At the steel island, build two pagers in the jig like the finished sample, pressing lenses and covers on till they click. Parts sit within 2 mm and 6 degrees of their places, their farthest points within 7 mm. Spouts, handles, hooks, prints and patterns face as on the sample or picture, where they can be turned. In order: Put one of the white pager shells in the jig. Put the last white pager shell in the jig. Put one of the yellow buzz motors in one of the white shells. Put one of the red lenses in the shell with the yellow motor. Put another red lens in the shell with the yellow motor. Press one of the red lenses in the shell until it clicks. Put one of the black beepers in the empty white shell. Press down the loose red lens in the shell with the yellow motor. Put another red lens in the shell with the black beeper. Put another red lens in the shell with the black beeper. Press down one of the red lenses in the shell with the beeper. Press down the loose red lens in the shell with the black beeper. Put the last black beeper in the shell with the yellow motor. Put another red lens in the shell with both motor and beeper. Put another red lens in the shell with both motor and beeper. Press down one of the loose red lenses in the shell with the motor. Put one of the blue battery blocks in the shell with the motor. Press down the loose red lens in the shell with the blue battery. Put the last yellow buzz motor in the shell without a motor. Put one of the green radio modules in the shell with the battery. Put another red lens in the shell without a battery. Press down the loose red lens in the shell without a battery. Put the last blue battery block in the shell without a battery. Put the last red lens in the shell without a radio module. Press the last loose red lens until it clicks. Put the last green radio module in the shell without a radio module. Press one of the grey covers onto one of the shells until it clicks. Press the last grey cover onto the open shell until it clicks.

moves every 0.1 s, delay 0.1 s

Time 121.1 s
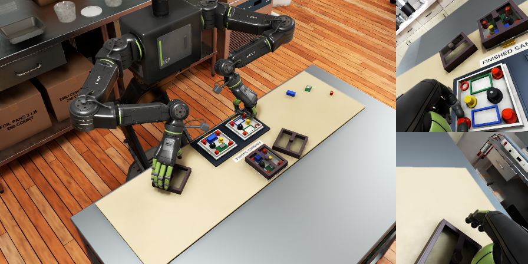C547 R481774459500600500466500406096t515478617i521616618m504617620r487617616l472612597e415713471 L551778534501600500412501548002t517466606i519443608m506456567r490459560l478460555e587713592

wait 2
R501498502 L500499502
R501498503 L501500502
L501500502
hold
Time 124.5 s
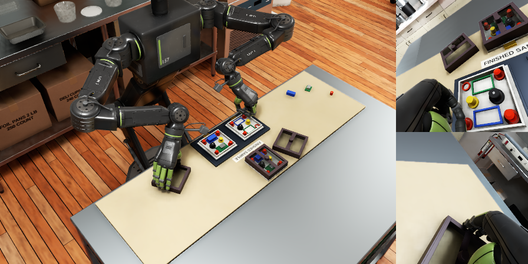C547 R481778460500600500466500406096t514487623i521606624m504606626r488605621l472600605e416715471 L551777534500600498412501548000t517460604i520449605m506456568r491460560l479461554e588712593

L501514502
L501505502501500500500t503486493i502511493m500500501r499500501l500500501
L500496502500500500500t502499500i500498500m500500502r499500503
L502491502500501500500t501509503i498488502m500500508r500501504l500501505
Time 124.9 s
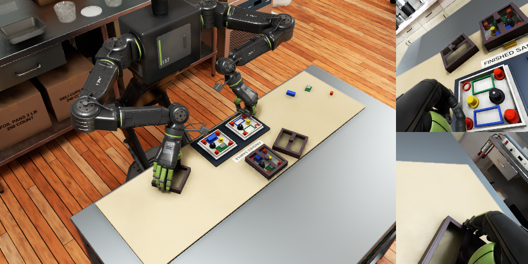C547 R481778459500600500466500406096t514487623i521606624m504606626r488605621l472600605e416715471 L551777534500600498412501548000t517460605i520449606m506456567r490460559l479460553e588712593

Rt501509502r500498501 L504489504499503500500t500507502i498490502r500500506
L507490509499508500500t499513502i497485502r500499504
L512492513500512500500t499510502r500499503l500500502e508489532
L518495515501515500500i499493500
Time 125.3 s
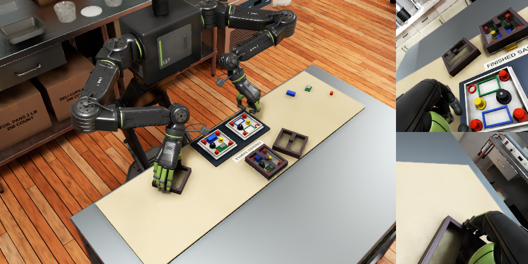C547 R481778459500600500466500406096t514488623i521606624m504606626r488606622l472600605e416715471 L554773536500600498417501555009t517470607i518436608m506456574r490460565l479461558e590710598

L521496516500517500500t500503500r500500501l500500501
L522497517500518500500t500501499
L521498517500518500500
L521499517500518500500
